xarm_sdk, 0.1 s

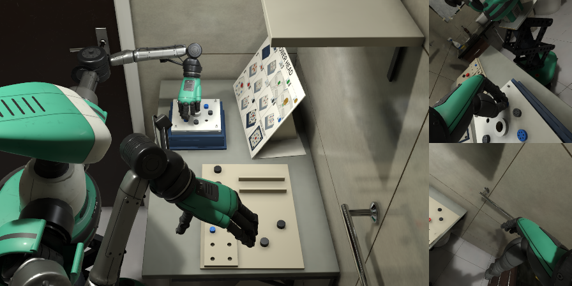R 437 -274 484, 0 0 -100, 100 0 0, 96, tips 15 -12 123, 21 106 124, 4 106 125, -13 107 122, -28 104 102. L 346 482 100, 0 -2 -100, 16 99 -2, 0, tips 15 -40 124, 24 -48 125, 7 -48 123, -10 -40 61, -21 -40 55. Base. Camera 426 -763 1154, 1 72 -69, 100 -1 1
right.set_servo_cartesian([436.9, -273.8, 484.3, -179.9, -0.2, 90.1])
right.set_gripper_position(850)
right.move_thumb(14.9, -12.0, 123.1)
right.move_index(21.1, 105.6, 124.2)
right.move_middle(3.9, 106.3, 125.3)
right.move_ring(-12.6, 106.7, 121.6)
right.move_little(-28.2, 104.4, 102.2)
left.set_servo_cartesian([346.3, 482.5, 99.9, -179.0, 0.2, 171.0])
left.set_gripper_position(0)
left.move_thumb(15.5, -40.0, 124.2)
left.move_index(24.0, -48.4, 125.0)
left.move_middle(6.7, -47.9, 123.2)
left.move_ring(-9.7, -39.8, 61.1)
left.move_little(-20.7, -39.8, 55.0)
base.move(0.0, 0.0, 0.0)

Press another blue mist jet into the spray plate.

right.set_servo_cartesian([438.9, -271.6, 484.6, -179.8, -0.1, 90.1])
left.set_servo_cartesian([346.8, 483.0, 87.6, -178.7, -0.4, 171.0])
left.move_thumb(16.2, -52.5, 119.8)
left.move_index(21.9, -44.9, 123.0)
left.move_middle(6.1, -44.5, 122.1)
left.move_ring(-9.7, -39.8, 59.2)
left.move_little(-20.7, -39.8, 53.0)
base.move(0.2, 0.1, 0.0)
